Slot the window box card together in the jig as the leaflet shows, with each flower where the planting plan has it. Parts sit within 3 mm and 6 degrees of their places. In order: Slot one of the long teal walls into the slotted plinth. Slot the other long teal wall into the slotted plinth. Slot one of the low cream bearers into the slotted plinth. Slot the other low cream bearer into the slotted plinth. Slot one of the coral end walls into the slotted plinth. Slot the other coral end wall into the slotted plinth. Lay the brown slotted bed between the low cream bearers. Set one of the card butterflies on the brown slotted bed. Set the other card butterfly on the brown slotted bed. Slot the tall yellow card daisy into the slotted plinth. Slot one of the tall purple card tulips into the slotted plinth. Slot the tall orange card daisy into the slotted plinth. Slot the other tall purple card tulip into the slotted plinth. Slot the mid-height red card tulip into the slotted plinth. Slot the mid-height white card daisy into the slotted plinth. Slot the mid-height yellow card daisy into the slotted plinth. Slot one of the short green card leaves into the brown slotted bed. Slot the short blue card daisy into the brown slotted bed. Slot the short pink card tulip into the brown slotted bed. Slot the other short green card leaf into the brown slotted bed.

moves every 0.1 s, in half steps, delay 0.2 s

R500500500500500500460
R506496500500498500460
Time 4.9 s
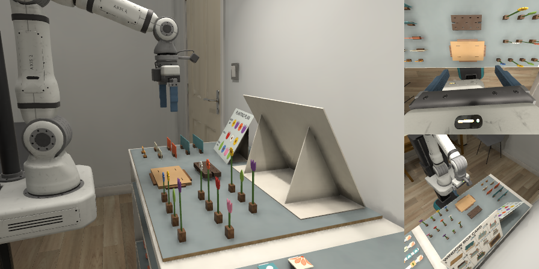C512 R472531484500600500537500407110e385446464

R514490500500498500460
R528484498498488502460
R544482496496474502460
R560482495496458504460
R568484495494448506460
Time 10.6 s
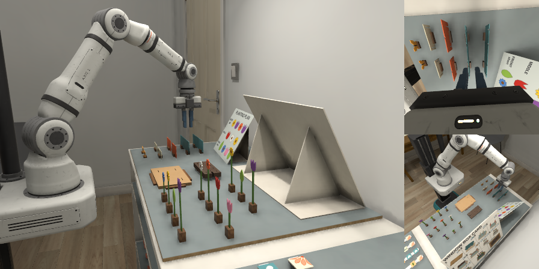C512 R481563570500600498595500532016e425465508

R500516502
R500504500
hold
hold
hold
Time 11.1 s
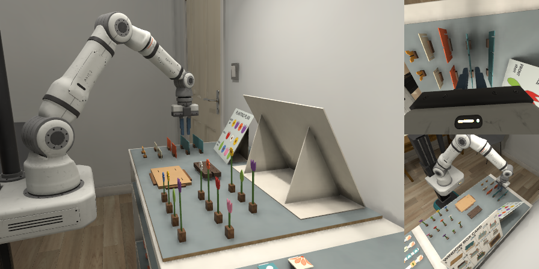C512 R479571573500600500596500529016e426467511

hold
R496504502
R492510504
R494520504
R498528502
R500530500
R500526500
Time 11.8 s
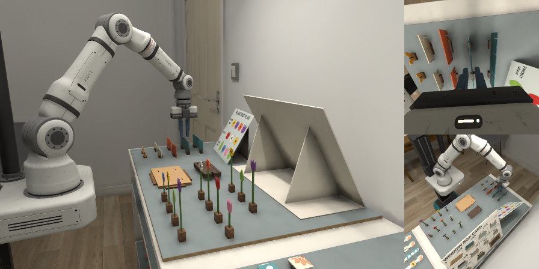C512 R478574573500600500596500529016e426468512

R500514500
hold
hold
R498498498500500500484
hold
R500500500
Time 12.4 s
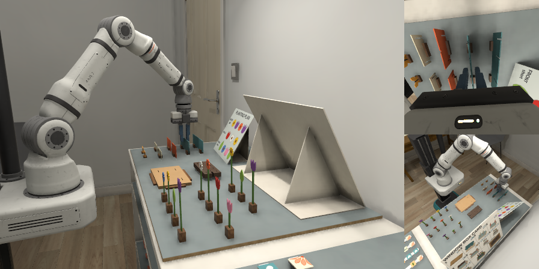C512 R478578573500600500596500529016e427470513

hold
hold
hold
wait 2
R500488500
R500478500
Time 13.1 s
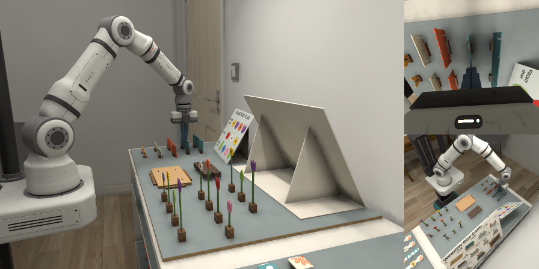C512 R478578573500600500596500529001e427470513

R500472500
R500472498
R500466496
R500456488
R498446458
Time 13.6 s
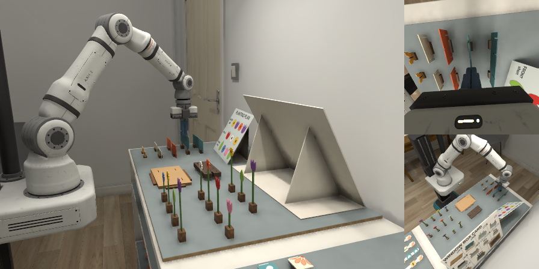C512 R478572573500600500596500529001e426468512

R499446424
R497464390
R495488370
R497502360
R498504358
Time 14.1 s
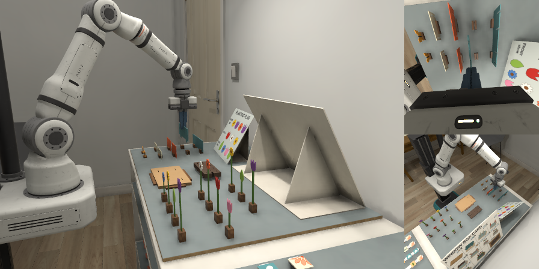C512 R478561555500600500596500529001e420459499

R495506360
R495506360
R497508362
R497510366
R497518382
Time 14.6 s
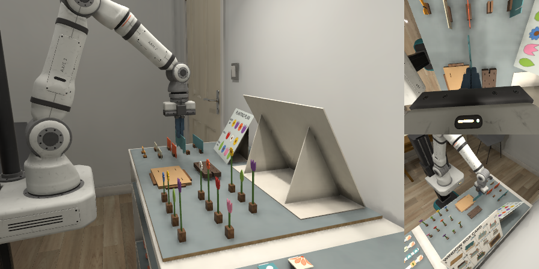C512 R477562518500600500596500529001e412451480

R497528402
R499536434
R500540462
R502530484
R502516494
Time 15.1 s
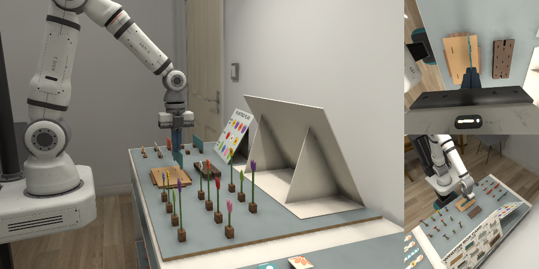C512 R477569493500600500596500529001e409449472

R500506498
hold
hold
hold
hold
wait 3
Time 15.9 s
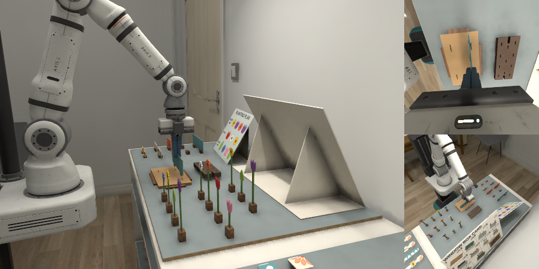C512 R477572491500600500596500529001e412450472

hold
R502506502
R506514502
R506514500
R502506500
R498502500
R498504500
R500506500
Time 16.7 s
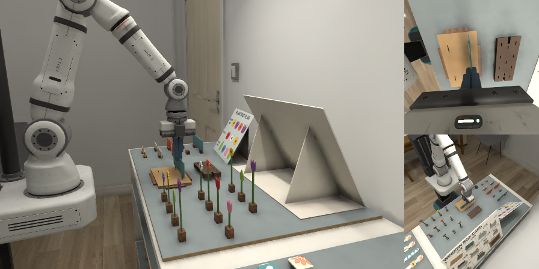C512 R478575492500600499596500529001e414451473

R500504500
R500504500
R500506500
hold
hold
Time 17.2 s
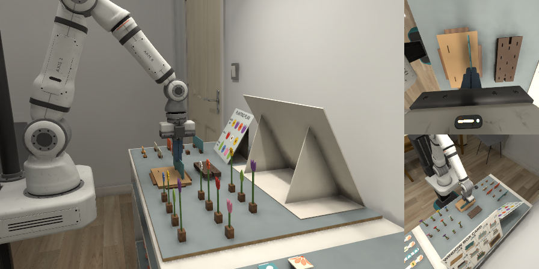C512 R478576492500600499596500529001e415451473

hold
R500502500
R500506500
R500508500
R500506500
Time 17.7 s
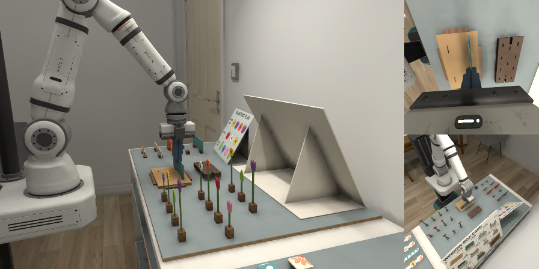C512 R478577492500600500596500529001e415451473

hold
hold
R500502500500500500511
hold
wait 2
R500498500
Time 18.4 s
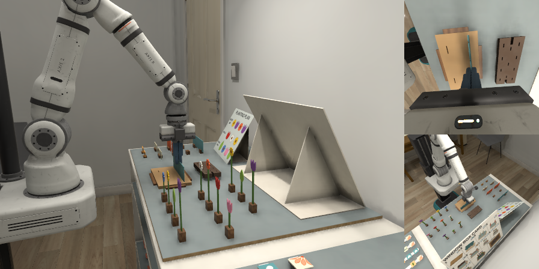C512 R478578492500600500596500529003e416452473

R498488500
R500480500
R500478498
R500478502
R502476514
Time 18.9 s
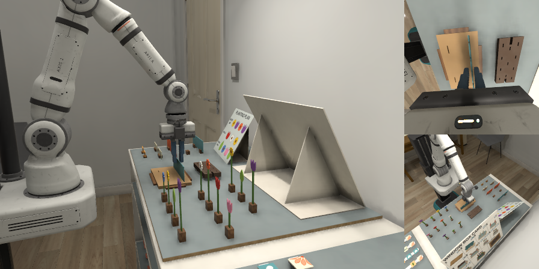C512 R477576492500600499596500529012e415451473

R506472530500500500504
R511476560
R519484590
R523494614
R523502628
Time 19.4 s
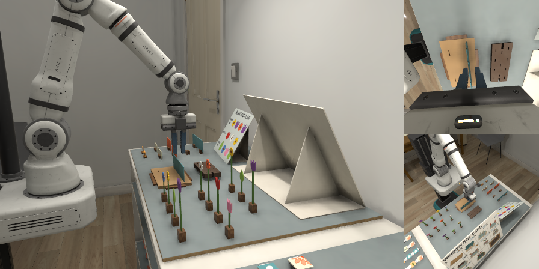C512 R479570498501600500596500529016e412450474

R523504634
R523504634
R525504634
R525504634
R525504634
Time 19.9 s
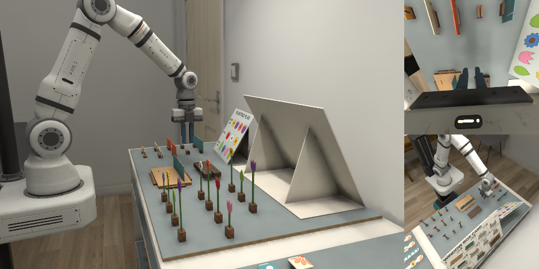C512 R484569531500600499596500529016e422456489

R523504628
R521506612
R519506596
R515508574
R509508552
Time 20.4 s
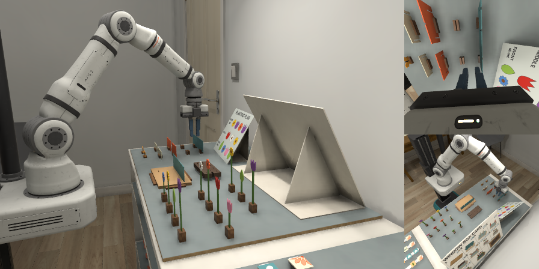C512 R490570565500600499596500529016e431468508

R506508528
R504506514
hold
hold
hold
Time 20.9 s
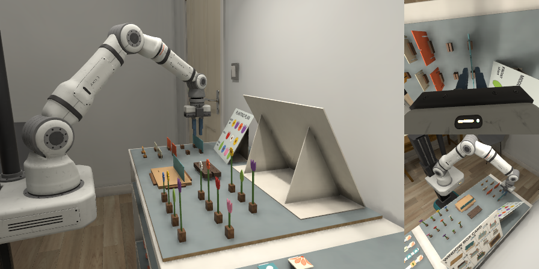C512 R492572577500600499596500529016e434475516

hold
hold
R500514498
R498526498
R498528500
R500520500
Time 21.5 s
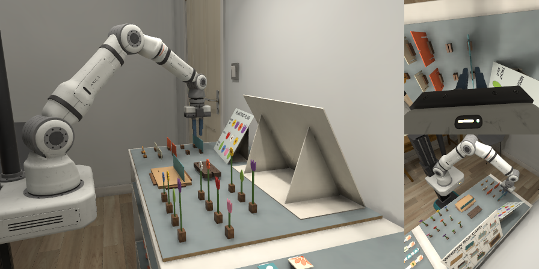C512 R492573577500600500596500529016e435476516

R500510500502500498500
hold
R500498500500500500500
R500500500500500500484
hold
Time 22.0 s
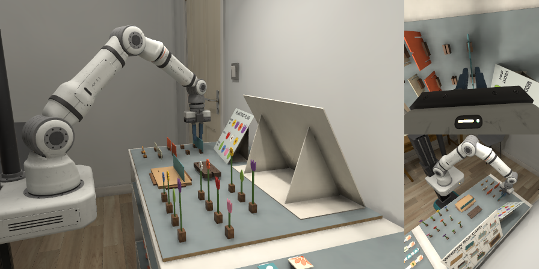C512 R492578577501600500596499529016e435477517

R498498500500500500500
hold
R500500500
hold
hold
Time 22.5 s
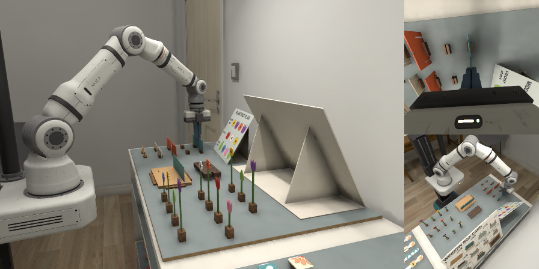C512 R492578577501600500596499529001e435477517

R500488500
R500476500
R500472500
R500474498
R496470486
R488466468
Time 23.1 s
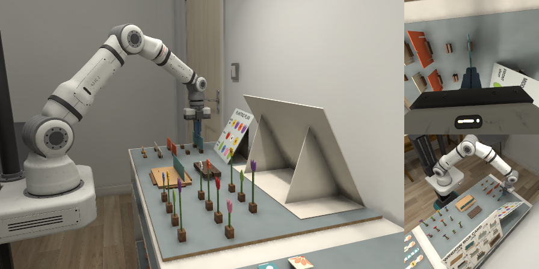C512 R492574577501600500596499529001e434476516

R477466438
R469472410
R463476386
R457480374
R455482370
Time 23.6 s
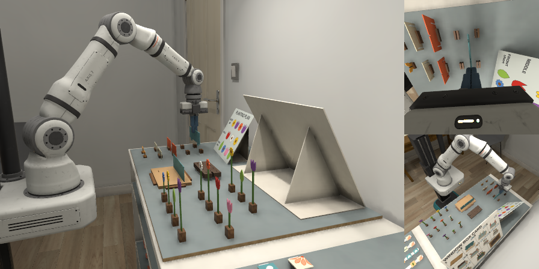C512 R488567565501600500596499529001e429466506

R455484368
R457484368
R457482368
R457482368
R457484368
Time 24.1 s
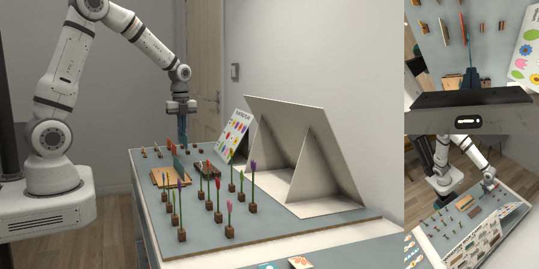C512 R477562531501600501596499529001e414452485

R457494370
R459506376
R467534402
R479558432
R490564464
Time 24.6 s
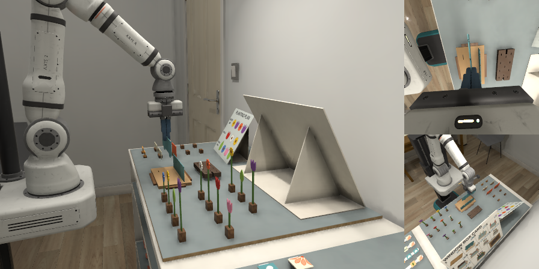C512 R466560497501600501596499529001e396447468

R496554484
R498534494
R500516498
R500506500
hold
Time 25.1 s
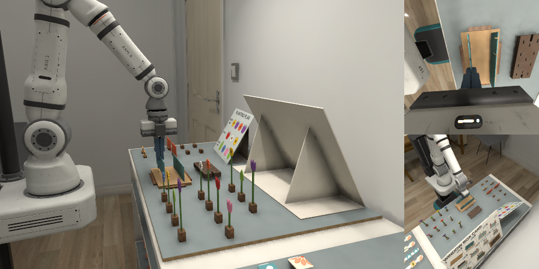C512 R463573487501600500596499529001e401448469

hold
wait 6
R500502498
R500504498
R500504498
R500504500
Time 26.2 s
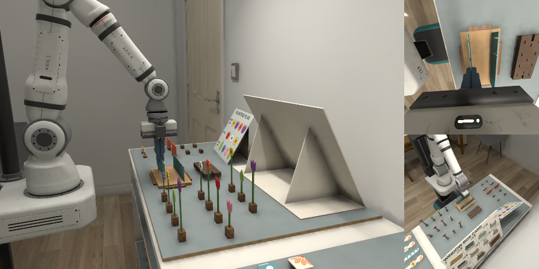C512 R463574487501600500596499529001e402448469

R500504500
R500506500
R500506500
R500506500
hold
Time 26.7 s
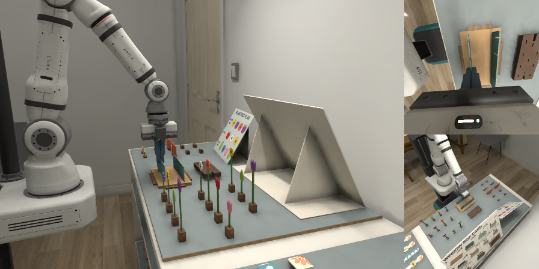C512 R463576487501600500596499529001e403448469

hold
hold
R500502500
R500506500
R500508500
R500506500
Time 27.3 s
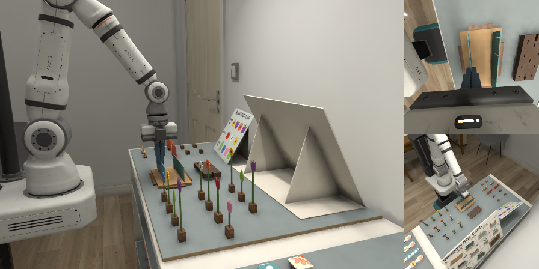C512 R463577487501600500596499529001e404448469

hold
R500502500500500502500
hold
hold
R500500500500500500511
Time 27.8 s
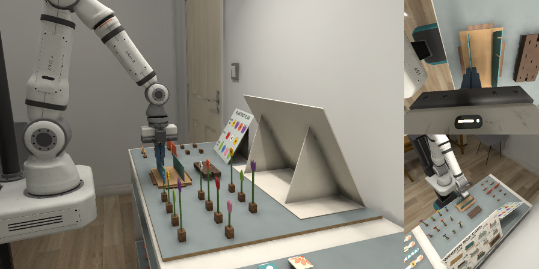C512 R463578487500600500596500529001e405448470

hold
hold
hold
R500498500
R500490500
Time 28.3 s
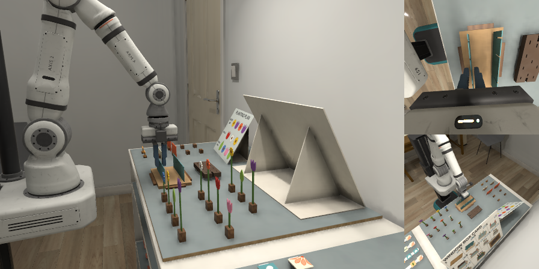C512 R463578487500600500596500529012e405448470

R500480500
R500478500
R500478502
R500476512
R496474528500500500504
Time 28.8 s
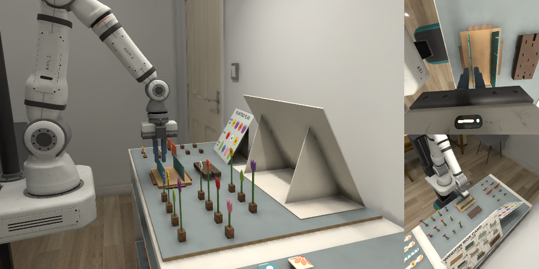C512 R463574487500600500596500529012e403448469

R491480556
R489490582
R485502606
R483508622
R479512628
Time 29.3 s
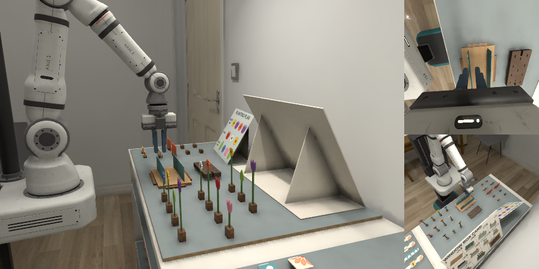C512 R462570501500600500596500529016e400447470

R481512628
R481512624
R481514620
R483516604
R487520586
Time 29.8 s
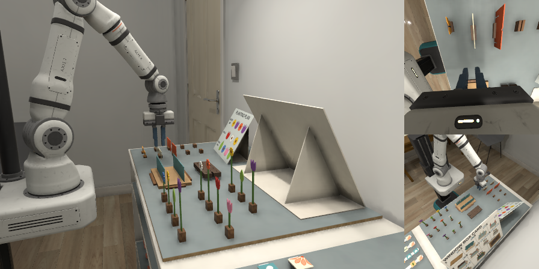C512 R456573533500600499596500529016e407450484

R493524560
R496526540
R498518520
R500510506
R500504500
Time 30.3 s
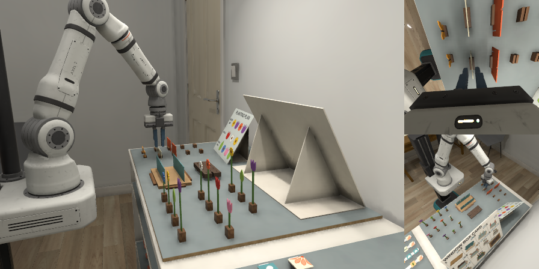C512 R453578551500600500596500529016e412455497

hold
hold
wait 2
R500512500
R502524498
R502526498
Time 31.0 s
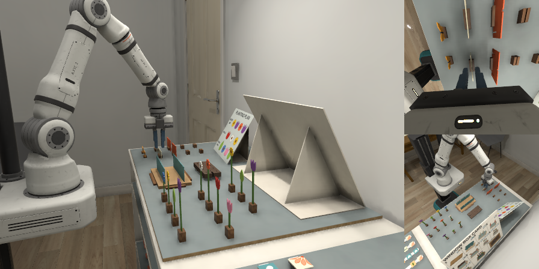C512 R453579551500600500596500529016e412456498

R500520500
R498510500
hold
hold
R500500500500500500484
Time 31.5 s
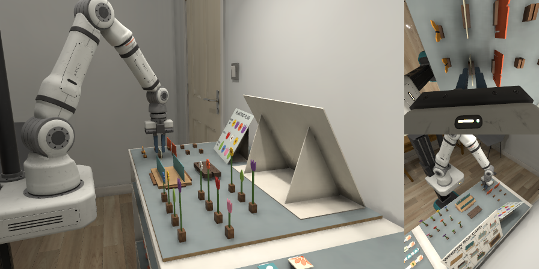C512 R454584551500600500596500529016e414458501

hold
hold
hold
hold
hold
hold
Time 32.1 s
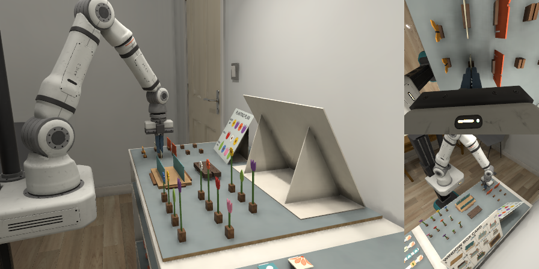C512 R454584551500600500596500529001e414458501

hold
R500490500
R500480500
R500478500
R500478498
R502468496
R504456488500502500500
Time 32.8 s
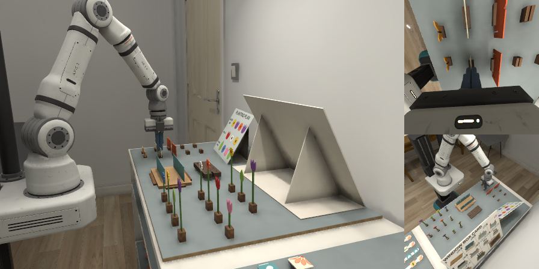C512 R453581551500600500596500529001e413457499

R510444464500516500500
R517442436500534500500
R521454416500550500500
R525474406500560500500
R527488406498566500500
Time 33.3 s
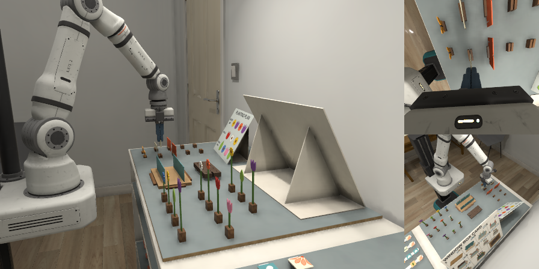C512 R456570544500600500598500518001e408452489

R525494410498566500500
R523494414498566500500
R523494416498568500500
R525494416498568498500
R525496414500566498500
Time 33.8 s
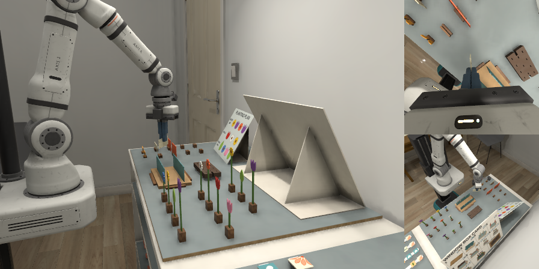C512 R462565520500600501592500461001e403449477

R525496412500564500500
R525496408498562500500
R523500412498556500500
R521504418498548500500
R519512434498534500500
